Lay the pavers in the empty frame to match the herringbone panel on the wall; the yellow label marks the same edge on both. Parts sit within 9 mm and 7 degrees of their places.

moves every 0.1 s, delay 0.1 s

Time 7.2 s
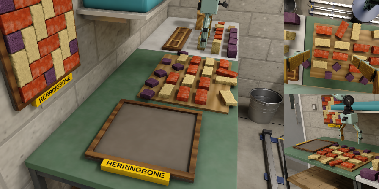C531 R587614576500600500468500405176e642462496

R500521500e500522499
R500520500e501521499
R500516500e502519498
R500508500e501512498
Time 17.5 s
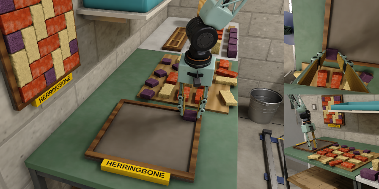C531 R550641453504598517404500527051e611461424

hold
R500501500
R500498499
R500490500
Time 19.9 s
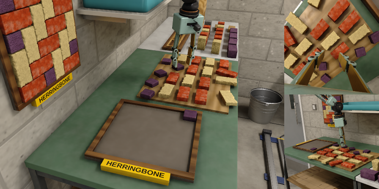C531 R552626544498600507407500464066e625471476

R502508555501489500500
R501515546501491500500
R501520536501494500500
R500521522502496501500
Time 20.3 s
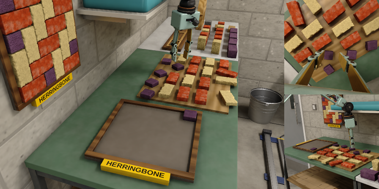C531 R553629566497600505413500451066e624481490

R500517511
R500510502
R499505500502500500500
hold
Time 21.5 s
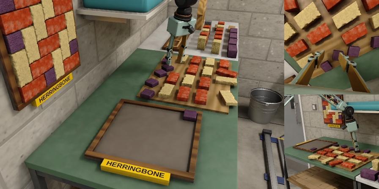C531 R545636569491599514416500446066e620484489

R492499497
hold
hold
hold
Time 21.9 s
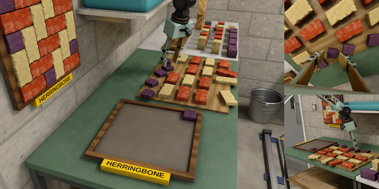C531 R540636567488597519416501445066e619483486

hold
R499502500500502500496
R498505499500504500500
R498508499
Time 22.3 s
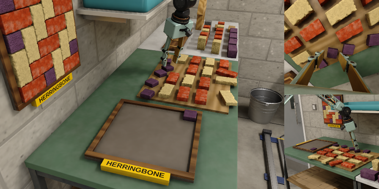C531 R540636567488597519416500446064e619483486

R499509500
R500510501
R500511500
R501508500
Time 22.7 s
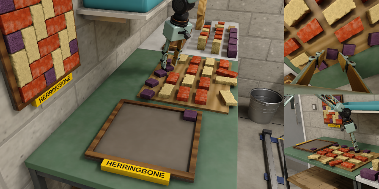C531 R539639567489597519414500448062e617485487

hold
hold
R500500500500501500478
hold
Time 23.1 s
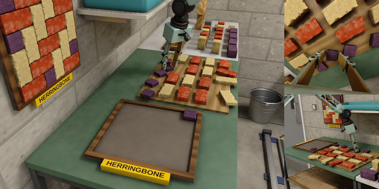C531 R539641567488597519414500448062e617486487

hold
hold
hold
hold
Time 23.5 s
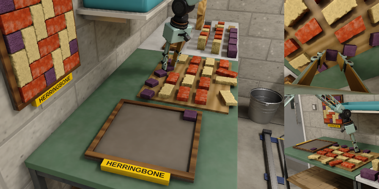C531 R539641567489597519414500449051e617486487

hold
R500499500
R500496500
R500488500
R500480498500499500500
R500471489500497500500
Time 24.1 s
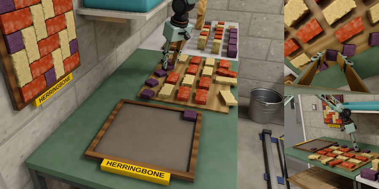C531 R540639567489597520414500449051e617485487

R499467477500496500500
R500472461500493500500
R500483449499490500500
R500493443499489499500
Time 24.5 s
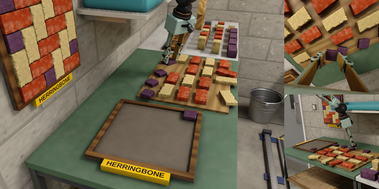C531 R539627555486597519418500442051e621475479

R500497441499489499500
R500500441498489499500
R500500441498488499500
R500500441498488499500
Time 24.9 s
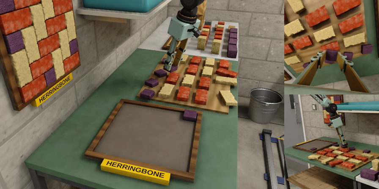C531 R540626532484597518428501430051e624466466

R500500440498488499500
R499500441498488500500
R499500441497488500500
R500500441498489499500
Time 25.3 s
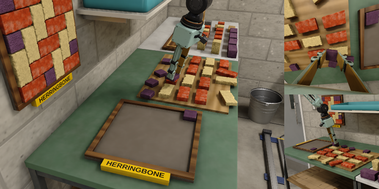C531 R539626507481597515441501419051e625460453

R500500441498489499500
R500500441498488499500
R500501441498488499500
R500502440498488500500
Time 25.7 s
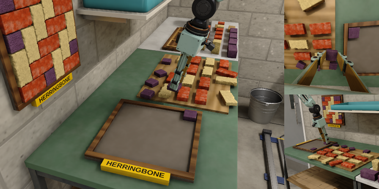C531 R540626483480597512455501411051e626455442

R499505442498488500500
R499509450498490500500
R500514460498492499500
R500517474498495499500
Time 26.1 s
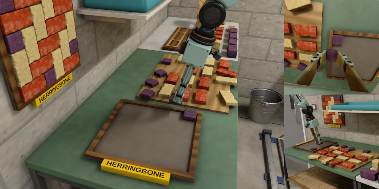C531 R540629461478597509468502405051e626452431

R499515486498497500500
R499510495
R500505498
hold
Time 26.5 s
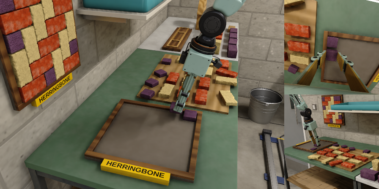C531 R539634456478597507472500404051e622455430

hold
hold
R500503500
R500507500
R500512500
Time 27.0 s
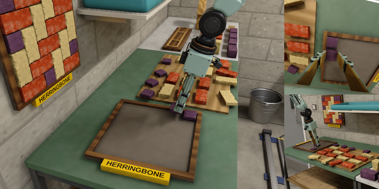C531 R539634456478597506472500404051e622455430

R501515501
R502513502500499500500
R504508502
R503504501500500500500
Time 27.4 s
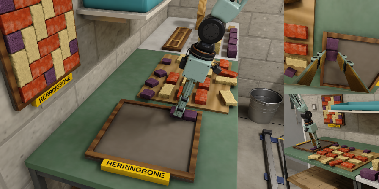C531 R540640456478597506473500404051e618458431

R501503501
hold
hold
hold
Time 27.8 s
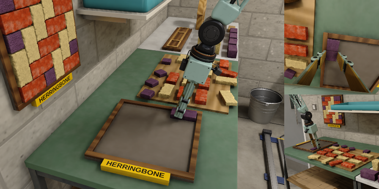C531 R541641457478597506473500404051e617458432

R500500500500500500510
R500500500500500500509
hold
hold
hold
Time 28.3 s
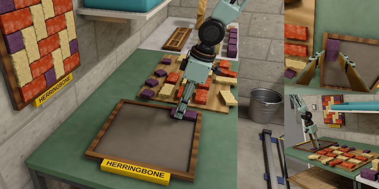C531 R541641457478597506473500404060e617458432

hold
R500495500
R501485501
R503474507500500499540
R506468519499500499540
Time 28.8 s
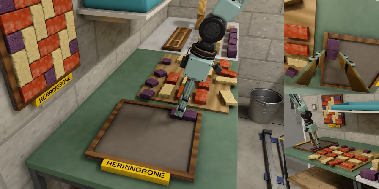C531 R541637457478597506473500404060e619457431

R509470533499501498540
R513479546499501497540
R515489553499501496540
R516497557499501496531
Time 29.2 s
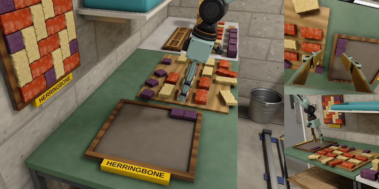C531 R545627471481598505472499404096e628452436

R516499557500501496500
R517501558500501496500
R518501558501501496500
R517501558501502496500
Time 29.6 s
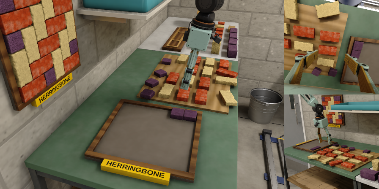C531 R552626495486599502471498404120e631455449

R517501557501502496500
R517501558501501496500
R517501558501501496500
R517501558501501496500
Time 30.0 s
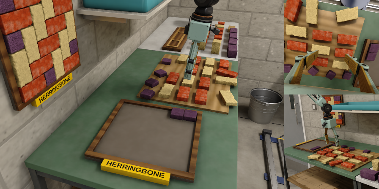C531 R559626518491600501470498405120e632459462

R517501558501501496500
R517501557501501497500
R516503557501502497500
R516507556501502496500
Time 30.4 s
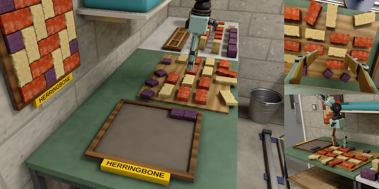C531 R566626541495600499469498405120e633465475

R514514551501501496500
R512521541
R508524527502500498500
R504522514
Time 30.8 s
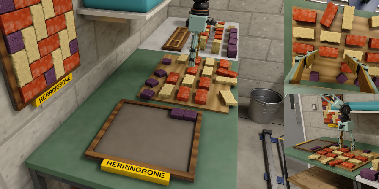C531 R571632561499600498467498405120e633475489

R500515506
R500508502
R499503500
hold
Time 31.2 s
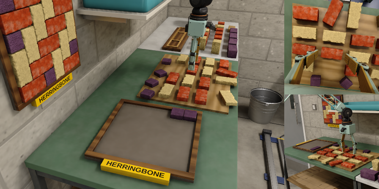C531 R572638563500600499468499405120e631479493

hold
hold
R500506500500501500500
R500512500
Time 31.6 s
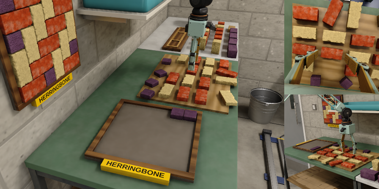C531 R572638563500600500467500405120e631479493

R500515500
R500512499
R500507499
hold
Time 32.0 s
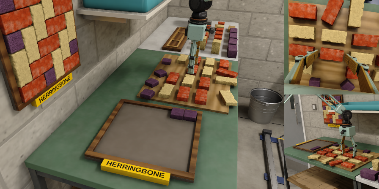C531 R572643563500600500467500406120e630481494

hold
R500500500500500500474
hold
hold
hold
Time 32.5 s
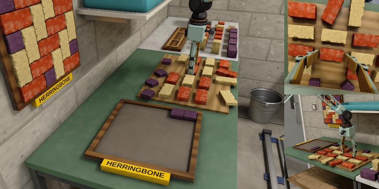C531 R572643563500600500467500406112e629482495

hold
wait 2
R500499500
R500497500
R500489500
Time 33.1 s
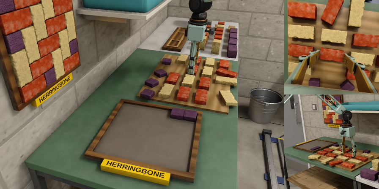C531 R572643563500600500467500406105e629482495

R500480499
R498470492500503500500
R495464483500507500500
R491468468500512500500
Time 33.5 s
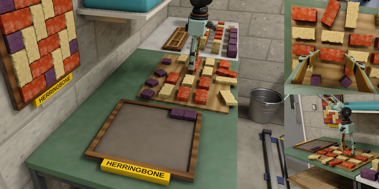C531 R571634561500600500464500407105e631478492

R488477456500515500500
R486489449499518499500
R486495447499518499500
R485500447498519500500
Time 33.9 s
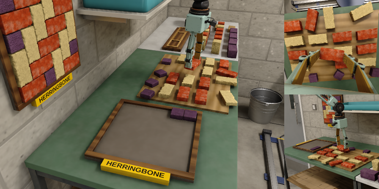C531 R566626543500600502444501417105e632468479

R486500446498519500500
R486499447498519500500
R486499447498518500500
R485499447498518501500
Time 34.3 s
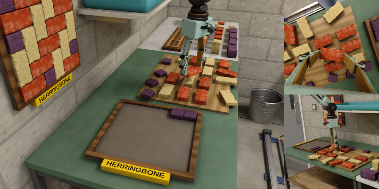C531 R561626521500600501423501436105e629463467

R485499447498519501500
R486499447498519500500
R485500447498519500500
R485499447498519500500
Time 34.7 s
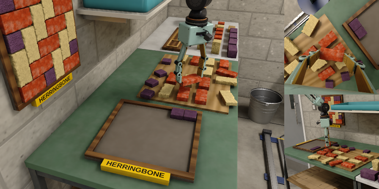C531 R555626499500600501409501459105e626459455

R485499446498519500500
R486499446498518500500
R485500447499518501500
R485500447498519501500
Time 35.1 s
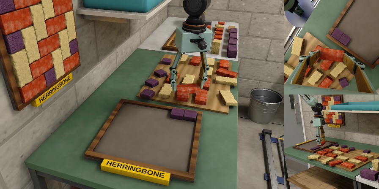C531 R549626477501600501401501485105e623457443

R485500447498519501500
R485502447498519500500
R486506448498518500500
R488513455498515500500
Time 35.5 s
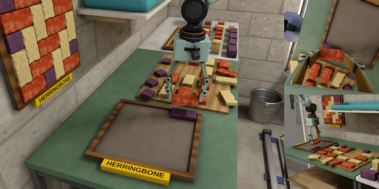C531 R543627455500600501401500512105e620456431

R491518465498512501500
R494519479498507501500
R497515490498504501500
R498509497
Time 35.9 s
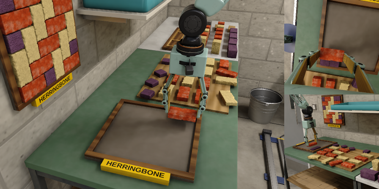C531 R540634443500600501404500527105e614459424

R499504500
hold
R500500500
hold
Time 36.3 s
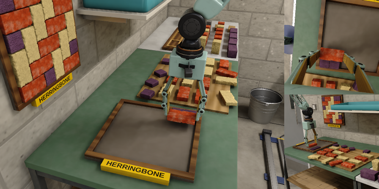C531 R540636442500600499404500528105e613460425

hold
R500503501
R501506501501499499500
R501512501
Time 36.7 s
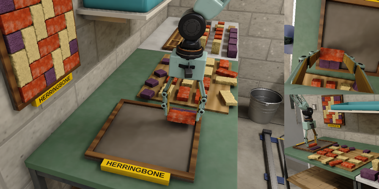C531 R540637443500600500404500528105e612460425

R501515501
R502514502
R504508502
R503503502
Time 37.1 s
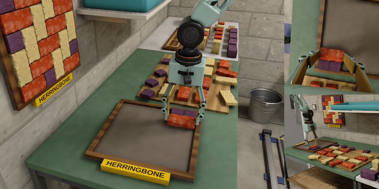C531 R540642443501600500404501527105e609463426

R501502501
R500501500
hold
hold
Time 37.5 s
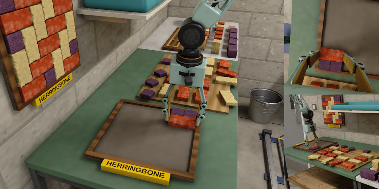C531 R541643443500600500404500527105e608463426

R500500500500500500510
R500500500500500500508
hold
hold
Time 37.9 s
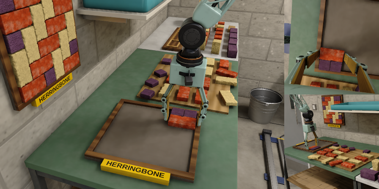C531 R541643443500600501404500527115e608463426

R500495500
R500485501
R501474506500499500506
R502467515500496500500
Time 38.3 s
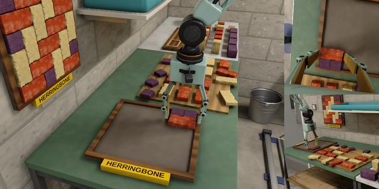C531 R541639444500600501404500527114e610462426

R504468528500493500500
R506474541500489500500
R507484550500487499500
R508493554501486499500
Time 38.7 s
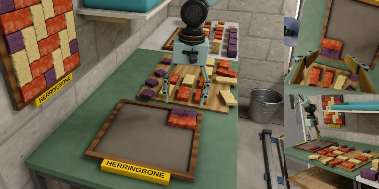C531 R543627456499600500401499515119e619457430

R508498556501485499500
R508500556502485500500
R508501556502486500500
R508501555503486500500
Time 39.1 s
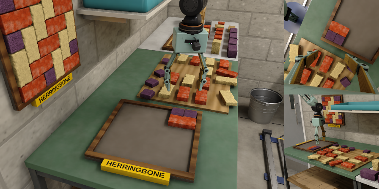C531 R546626479500600500400500494119e621458441

R508501556503485500500
R508501556503485500500
R509500556502485500500
R508501556502486500500
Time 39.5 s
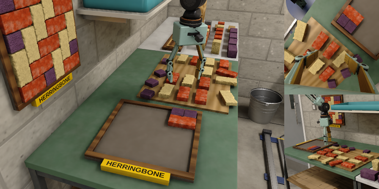C531 R549626502499600501404500473119e623461453

R508501556503486500500
R508501556503485500500
R508500556503485500500
R508501557502485501500
